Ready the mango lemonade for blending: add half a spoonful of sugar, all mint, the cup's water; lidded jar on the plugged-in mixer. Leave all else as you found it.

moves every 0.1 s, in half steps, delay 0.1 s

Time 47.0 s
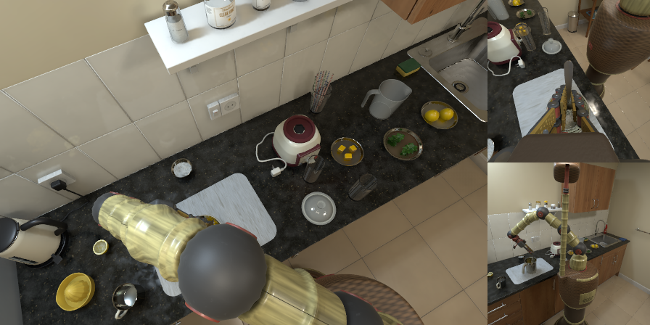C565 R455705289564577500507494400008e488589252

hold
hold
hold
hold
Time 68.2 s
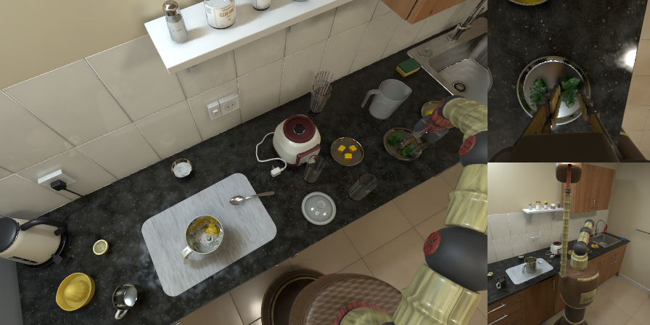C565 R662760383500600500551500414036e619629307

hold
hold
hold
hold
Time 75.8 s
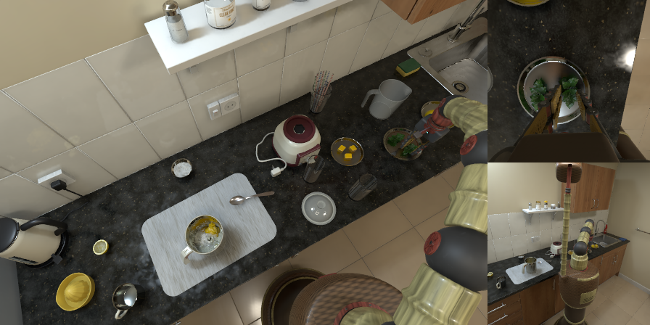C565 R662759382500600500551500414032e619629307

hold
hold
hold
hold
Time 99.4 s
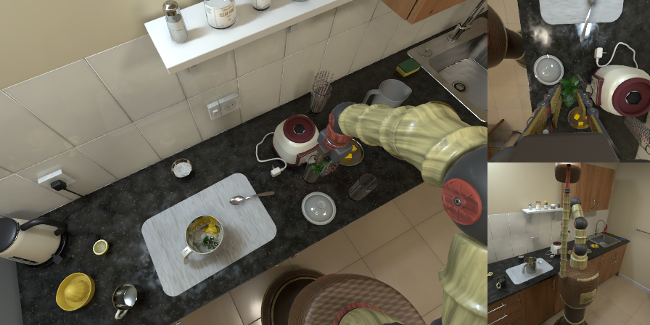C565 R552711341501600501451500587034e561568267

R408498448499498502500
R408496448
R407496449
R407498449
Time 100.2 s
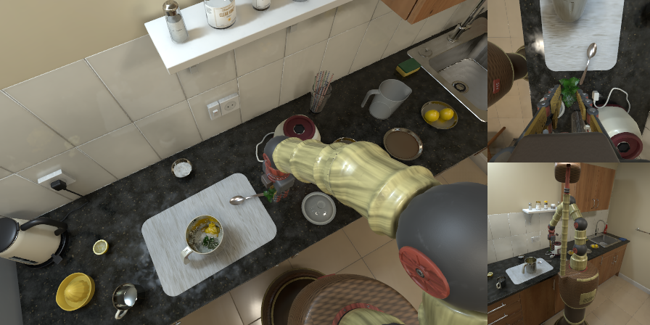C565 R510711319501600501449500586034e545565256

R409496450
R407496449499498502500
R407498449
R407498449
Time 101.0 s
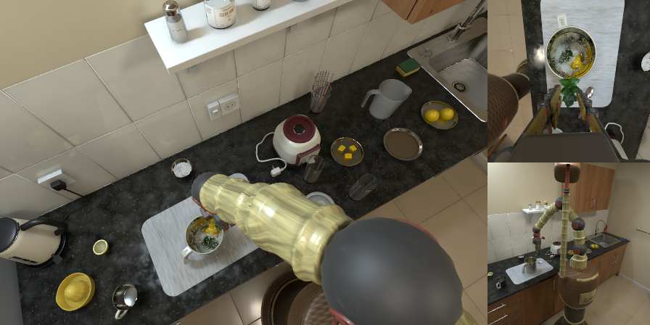C565 R466712295501600501449500586034e524568248

R423512462
R442512473
R463508484
R484502492
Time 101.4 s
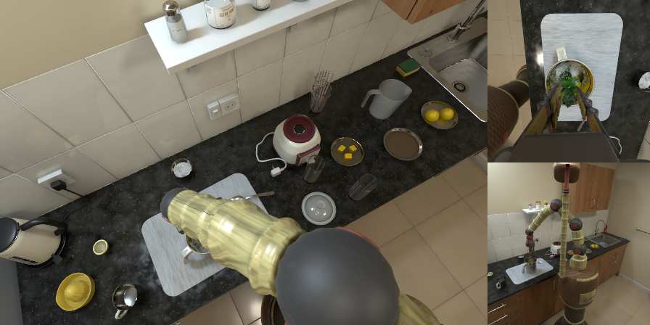C565 R453715289501600500448500585034e517572247

hold
hold
hold
hold
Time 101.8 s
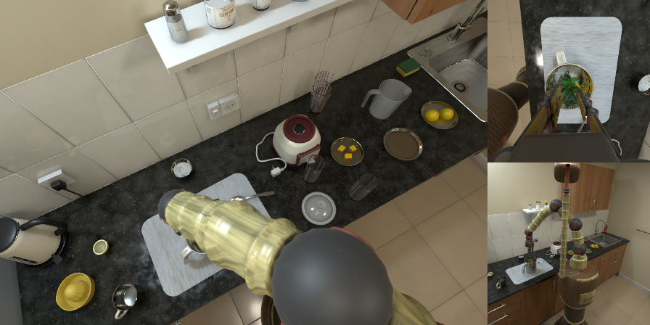C565 R452715289500600500448500585034e516572247

R503498499
R504498500
hold
hold
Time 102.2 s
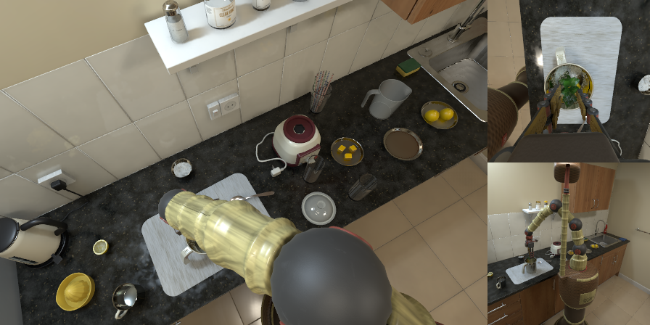C565 R452715289500600500448500585034e516572247

hold
hold
Re489496508
hold
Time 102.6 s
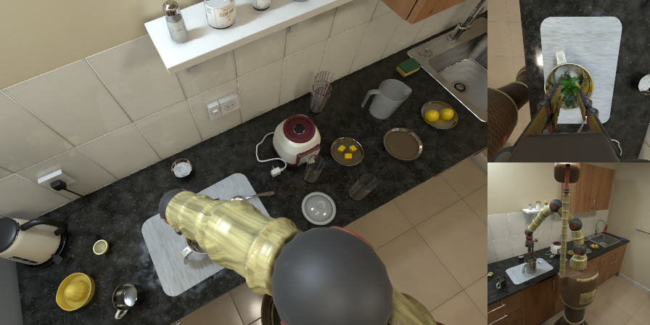C565 R452715289500600500448500585034e515572248

Re489496508
hold
hold
R505504498
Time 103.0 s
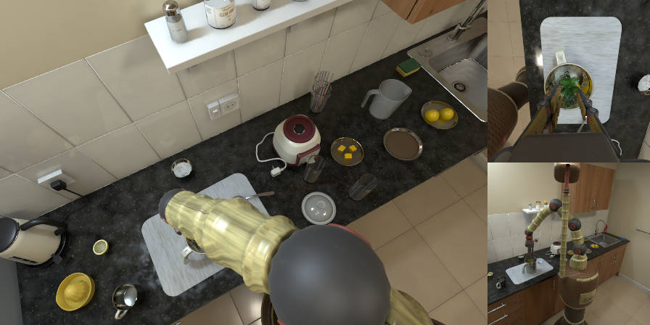C565 R452715289500600500448500585034e515571248

R504514497
R503530499
R500542500
R501548498
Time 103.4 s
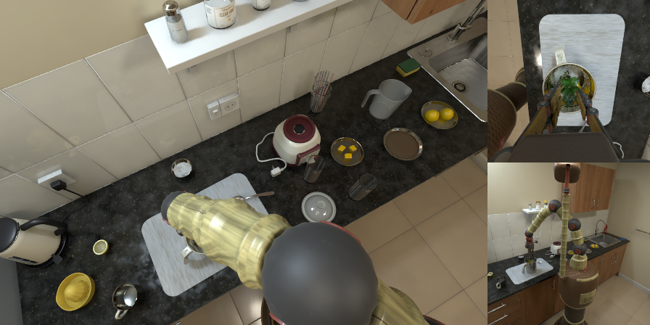C565 R452722289500600500448500585034e512575250

R502550496
R504550497
R503548499
R501538498
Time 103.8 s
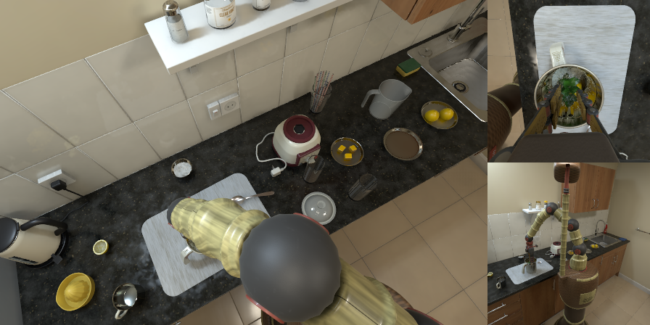C565 R452732289501600500448500585034e507580253

R504528497502500501513
R503514499
hold
hold
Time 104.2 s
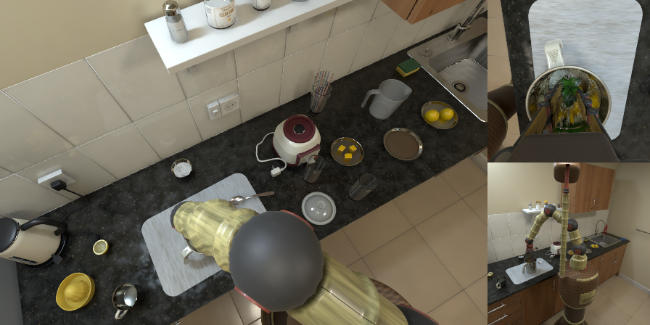C565 R451738289500600501448500585035e504584255

R504496497
hold
hold
hold
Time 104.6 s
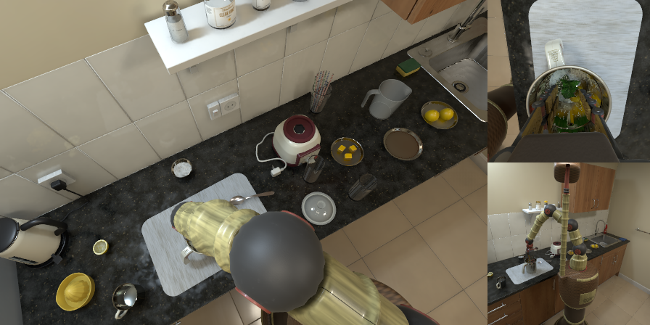C565 R452738289500600501448500585047e504584255

hold
hold
hold
hold
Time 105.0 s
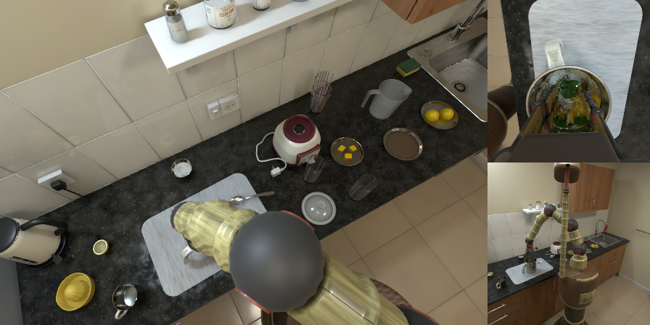C565 R452738289500600501448500585047e504584255

hold
hold
hold
hold
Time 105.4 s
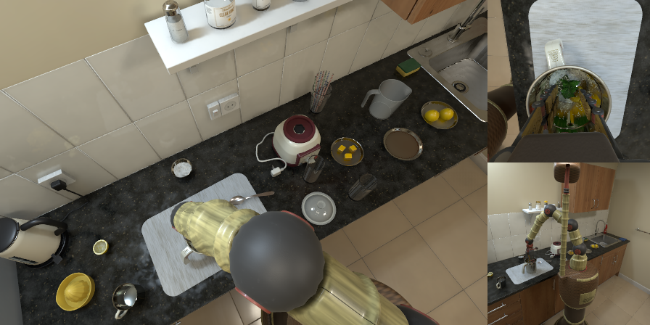C565 R452738289500600501448500585047e504584255

hold
hold
hold
hold
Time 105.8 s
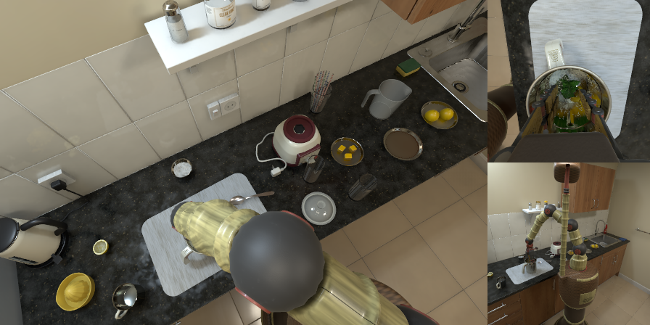C565 R452738289500600501448500585047e504584255

hold
hold
hold
hold
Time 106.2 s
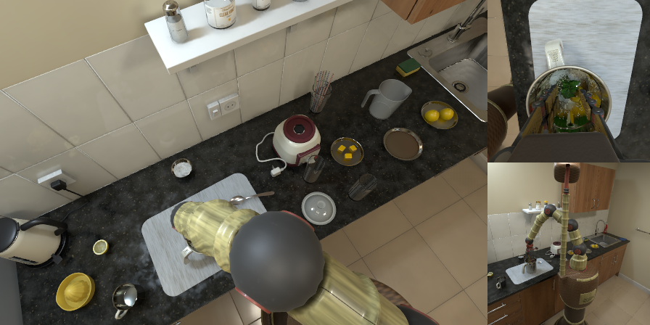C565 R452738289500600501448500585047e504584255

hold
hold
hold
hold
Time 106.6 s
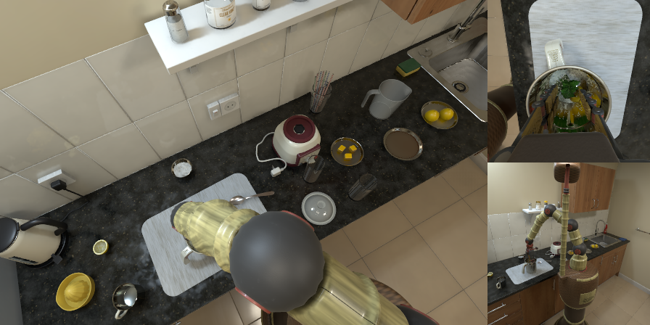C565 R452738289500600501448500585047e504584255

hold
hold
hold
hold
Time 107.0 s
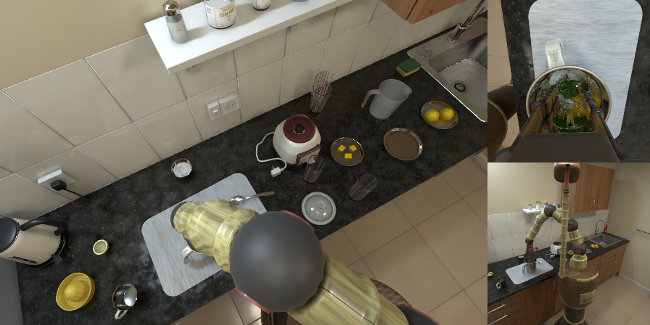C565 R452738289500600501448500585047e504584255

hold
hold
hold
hold
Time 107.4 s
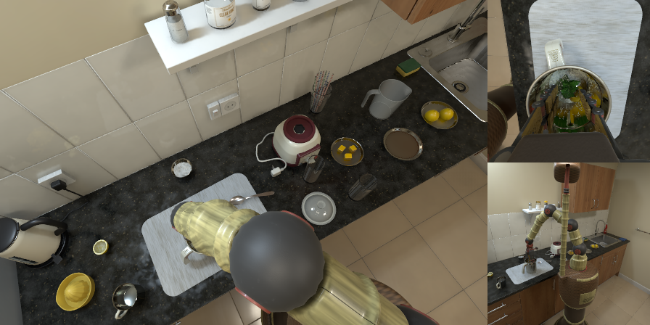C565 R452738289500600501448500585047e504584255

hold
hold
hold
hold
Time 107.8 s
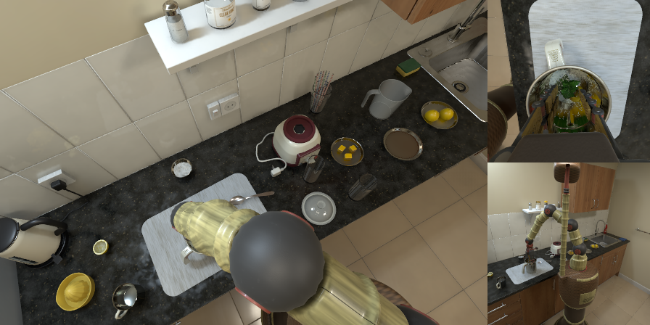C565 R452738289500600501448500585047e504584255

hold
hold
hold
hold
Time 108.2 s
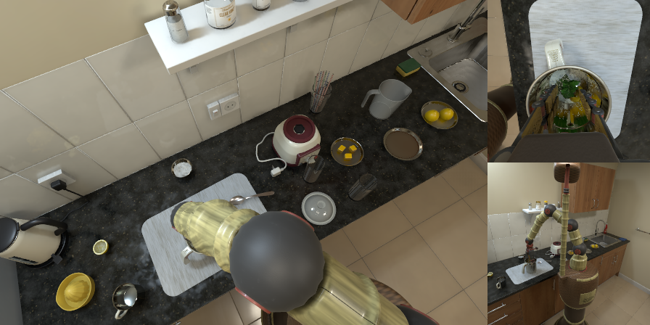C565 R452738289500600501448500585047e504584255

hold
hold
hold
hold
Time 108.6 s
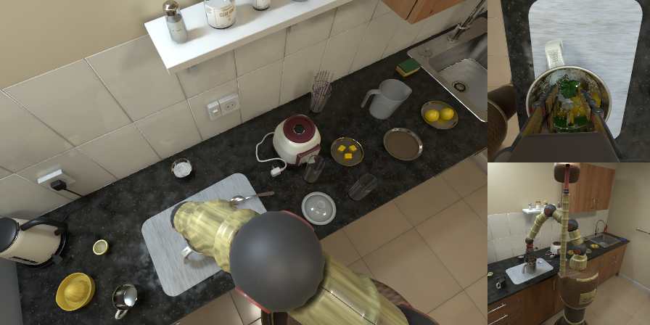C565 R452738289500600501448500585047e504584255

hold
hold
hold
hold
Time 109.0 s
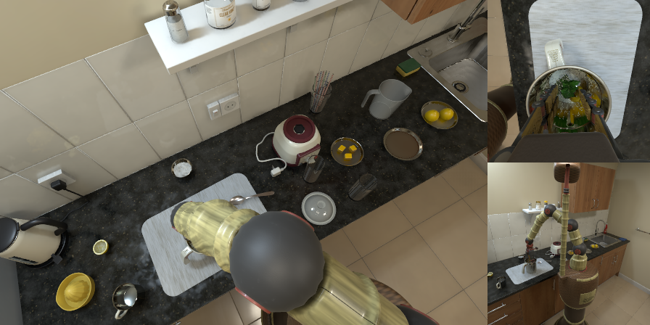C565 R452738289500600501448500585047e504584255

hold
hold
hold
hold
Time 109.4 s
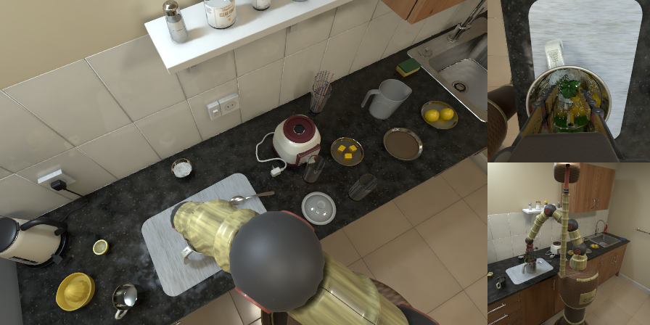C565 R452738289500600501448500585047e504584255

hold
hold
hold
hold
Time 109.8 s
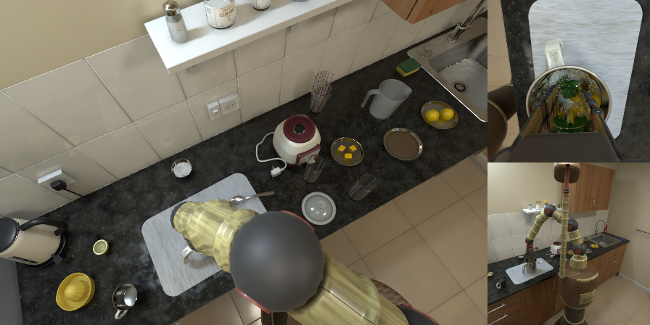C565 R452738289500600501448500585047e504584255

hold
hold
hold
hold
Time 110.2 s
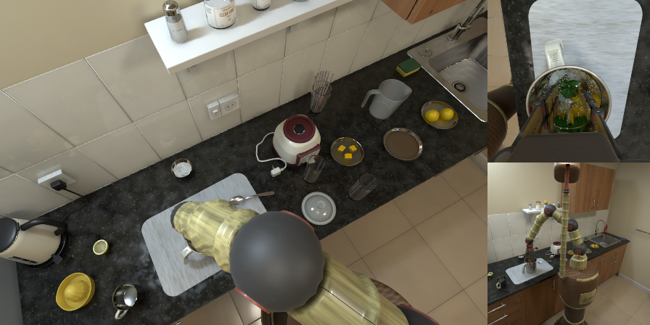C565 R452738289500600501448500585047e504584255

hold
hold
hold
hold
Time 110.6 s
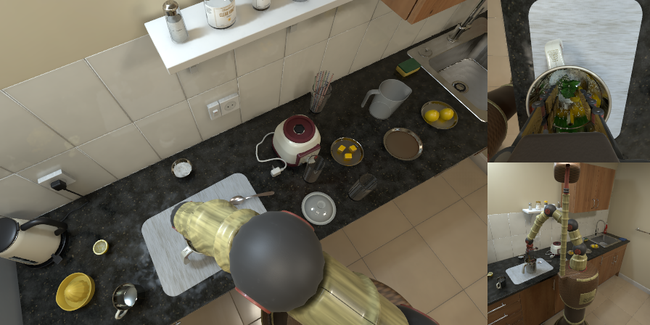C565 R452738289500600501448500585047e504584255

hold
hold
hold
hold
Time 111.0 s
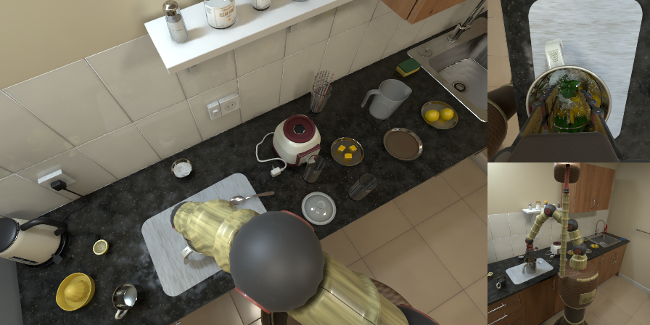C565 R452738289500600501448500585047e504584255

hold
hold
hold
hold
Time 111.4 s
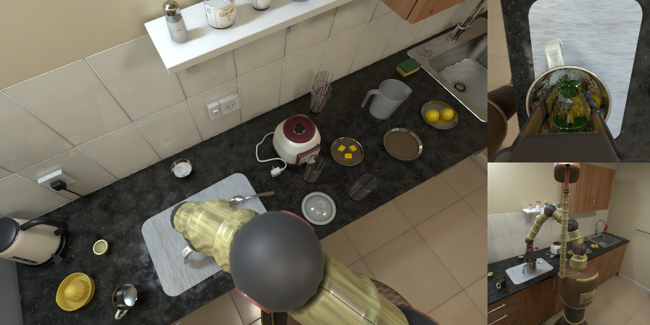C565 R452738289500600501448500585047e504584255

hold
hold
hold
hold
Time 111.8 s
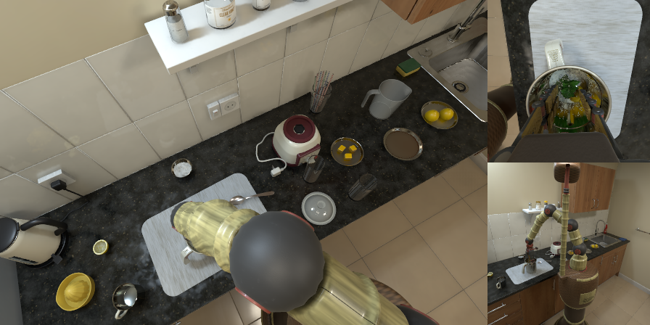C565 R452738289500600501448500585047e504584255

hold
hold
hold
hold
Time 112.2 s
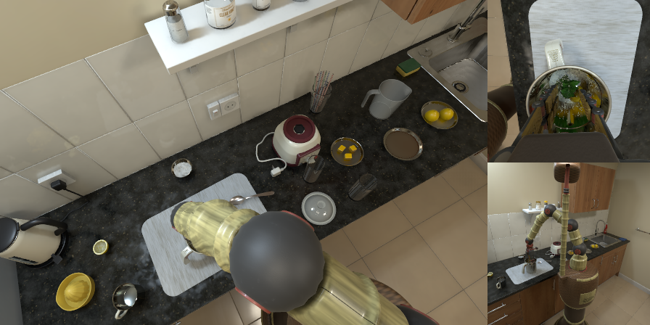C565 R452738289500600501448500585047e504584255

hold
hold
hold
hold
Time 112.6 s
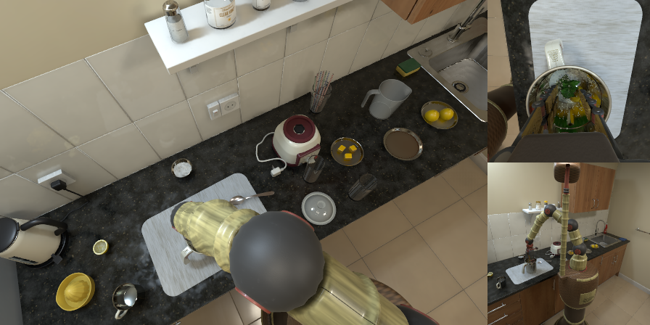C565 R452738289500600501448500585047e504584255

hold
hold
hold
hold
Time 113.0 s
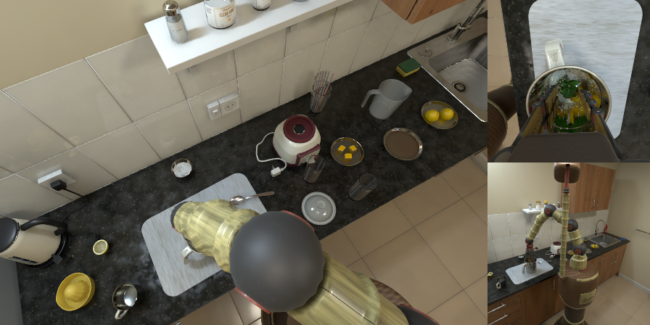C565 R452738289500600501448500585047e504584255

hold
hold
hold
hold
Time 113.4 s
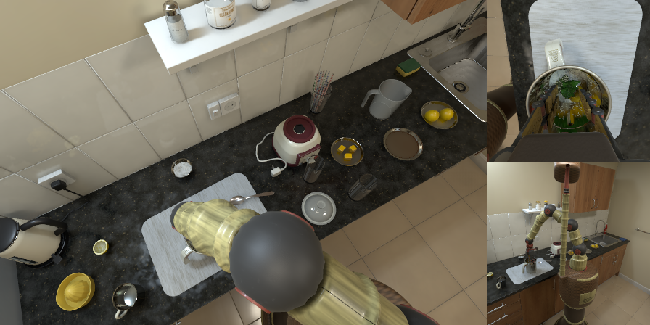C565 R452738289500600501448500585047e504584255

hold
hold
hold
hold
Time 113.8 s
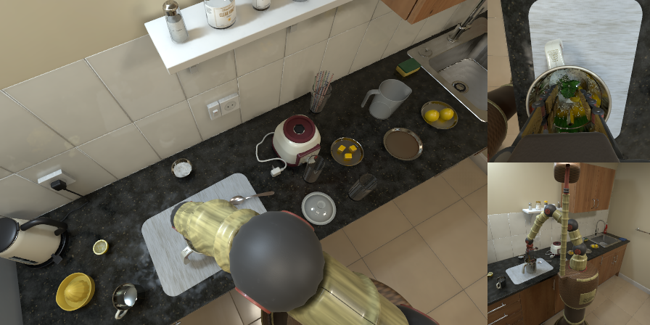C565 R452738289500600501448500585047e504584255

hold
R503482499
R503464499
R504438497
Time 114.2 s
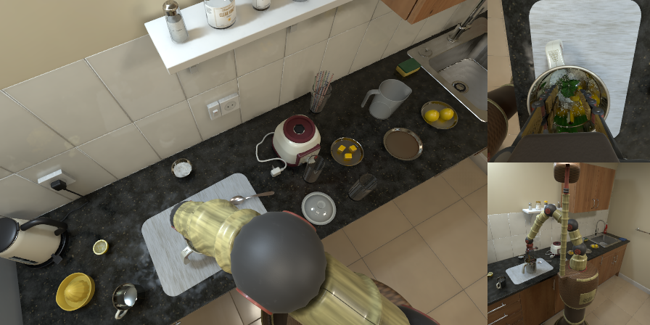C565 R451735289500600501448499585047e506582254

R504418497
R498402495
R490400488502498496540
R465418471506492492540
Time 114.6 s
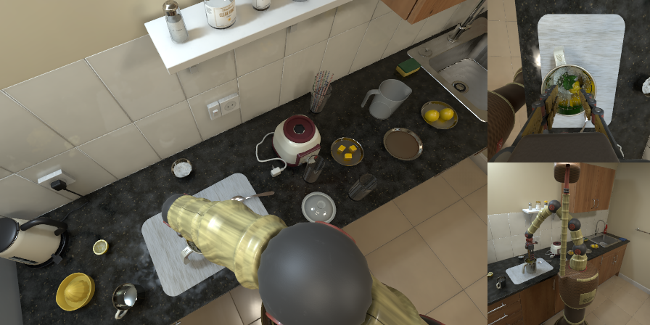C565 R451718288500600501448499585047e512574249

R440444455511488487540
R424478442515484483540
R417502439515482483540
R418514437515482483540
